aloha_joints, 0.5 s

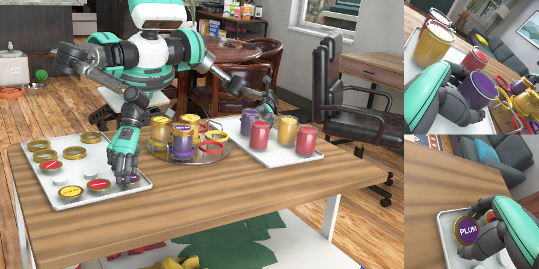R joints 126 49 -121 68 71 -67 76, 702 -442 27, 1 -1 -100, 64 -77 1, 61, tips 15 8 125, 24 83 125, 6 84 125, -10 40 66, -21 39 60. L joints 48 46 -30 95 112 -40 23, 618 109 57, -9 -97 -25, -100 10 0, 59, tips 16 -11 124, 21 -84 125, 4 -85 125, -12 -85 121, -27 -81 109. Torso joints 119. Base. Camera 1612 -965 580, -71 60 -37, 63 77 6
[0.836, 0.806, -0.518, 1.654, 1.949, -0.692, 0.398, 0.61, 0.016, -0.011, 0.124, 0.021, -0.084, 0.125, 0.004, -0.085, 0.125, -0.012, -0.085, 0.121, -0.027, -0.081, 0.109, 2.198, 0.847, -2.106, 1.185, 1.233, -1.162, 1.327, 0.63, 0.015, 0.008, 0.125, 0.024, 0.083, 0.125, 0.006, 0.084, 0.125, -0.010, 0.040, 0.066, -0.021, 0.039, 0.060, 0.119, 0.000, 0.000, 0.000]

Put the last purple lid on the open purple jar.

[0.846, 0.824, -0.520, 1.682, 1.939, -0.686, 0.436, 0.45, 0.018, -0.051, 0.113, 0.020, -0.062, 0.122, 0.005, -0.071, 0.122, -0.012, -0.079, 0.121, -0.027, -0.081, 0.109, 2.219, 0.859, -2.101, 1.213, 1.231, -1.181, 1.322, 0.60, 0.015, 0.010, 0.125, 0.024, 0.081, 0.125, 0.006, 0.083, 0.125, -0.010, 0.040, 0.065, -0.021, 0.039, 0.058, 0.119, 0.000, 0.000, 0.000]
